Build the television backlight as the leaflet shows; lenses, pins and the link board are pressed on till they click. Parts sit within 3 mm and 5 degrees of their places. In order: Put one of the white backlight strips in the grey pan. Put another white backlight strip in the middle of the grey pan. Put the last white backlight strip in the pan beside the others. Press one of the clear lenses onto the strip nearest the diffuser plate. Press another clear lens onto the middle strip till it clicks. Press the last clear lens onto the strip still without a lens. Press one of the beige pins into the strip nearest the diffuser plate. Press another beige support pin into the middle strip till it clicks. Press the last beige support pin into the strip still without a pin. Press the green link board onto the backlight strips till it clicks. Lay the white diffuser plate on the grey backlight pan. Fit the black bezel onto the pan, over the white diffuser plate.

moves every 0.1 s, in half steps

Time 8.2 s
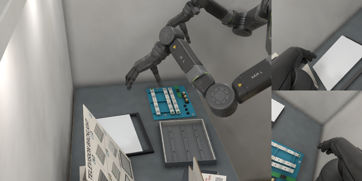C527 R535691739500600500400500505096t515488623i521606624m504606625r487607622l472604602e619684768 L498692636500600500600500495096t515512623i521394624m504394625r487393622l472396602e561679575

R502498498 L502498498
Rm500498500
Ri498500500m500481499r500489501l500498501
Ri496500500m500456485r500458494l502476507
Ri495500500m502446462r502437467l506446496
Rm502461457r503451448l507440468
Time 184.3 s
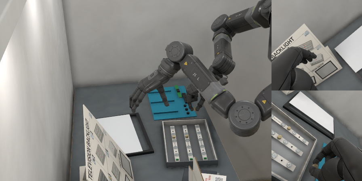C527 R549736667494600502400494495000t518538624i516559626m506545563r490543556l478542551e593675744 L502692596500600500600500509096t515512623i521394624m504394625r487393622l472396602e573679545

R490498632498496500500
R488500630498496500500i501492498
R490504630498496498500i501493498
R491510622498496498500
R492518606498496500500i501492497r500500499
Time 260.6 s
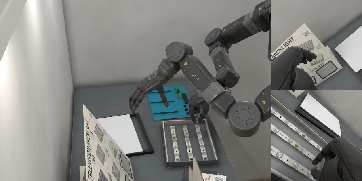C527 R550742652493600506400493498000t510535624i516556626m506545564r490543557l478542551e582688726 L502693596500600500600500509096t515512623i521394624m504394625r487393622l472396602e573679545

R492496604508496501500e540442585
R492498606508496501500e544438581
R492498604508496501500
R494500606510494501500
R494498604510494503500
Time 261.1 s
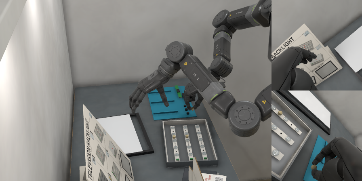C527 R548742678492599513401493493000t510535624i516556626m506545564r490543557l478542551e593673745 L502693596500600500600500509096t515512623i521394624m504394625r487393622l472396602e573679545

R494498606508496503500
R492498604506496502500
R493500602508496501500
R495506590
R497514574504498500500
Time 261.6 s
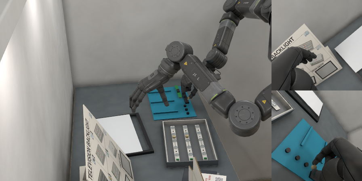C527 R546743702491598518401492489000t510535624i516556626m506545564r490543557l478542551e607659756 L502692596500600500600500509096t515512623i521394624m504394625r487393622l472396602e573679545

R498518556
R499516540
R501508520
hold
R502498498
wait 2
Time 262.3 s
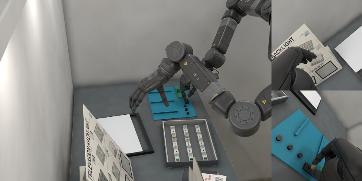C527 R545746709490598518401492489000t510535624i516556626m506545564r490543557l478542551e610656758 L502693596500600500600500509096t515512623i521394624m504394625r487393622l472396602e573679545

hold
R500502496
R500508494
R500510494
R500508498
R500504500
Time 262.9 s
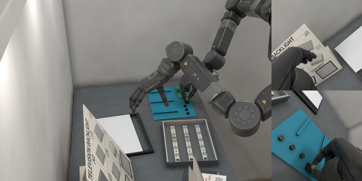C527 R545748709490598518401492489000t510535624i516556626m506545564r490543557l478542551e609657757 L502693596500600500600500509096t515512623i521394624m504394625r487393622l472396602e573679545

R500504500
hold
R502504498
R502504498
hold
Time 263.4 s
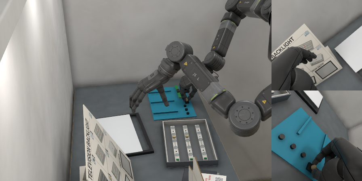C527 R545749709490598518401492489000t510535624i516556626m506545564r490543557l478542551e609658757 L502692596500600500600500509096t515512623i521394624m504394625r487393622l472396602e573679545

R500500498
hold
hold
hold
Rt501503499i500497499
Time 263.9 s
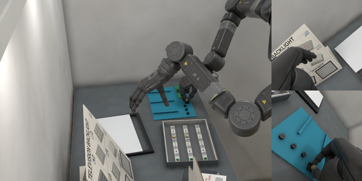C527 R545750709490598518401492489000t509535624i516556626m506545564r490543557l478542551e609658757 L502692596500600500600500509096t515512623i521394624m504394625r487393622l472396602e573679545

R502500498t500499500i500499500
Ri500501500
Rt500499500i500502500
Rt500498500i500502500
R502498500t500497500i499503500
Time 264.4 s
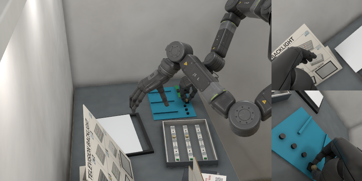C527 R545750709490598518401492489004t509533624i516558626m506545564r490543557l478542551e609658757 L502693596500600500600500509096t515512623i521394624m504394625r487393622l472396602e573679545

R502496500496500500500t501497500i499505500m500500501r500500501l500500501
R500496502490500499500t503499501m500501503r500499502l500499501
R500496504486500497500t504500501m500499506r500498506l501498505
R500496504484500497500t504500501m500500505r500500504l500499503
R502494504484500497500t503500500m500501504r500499503
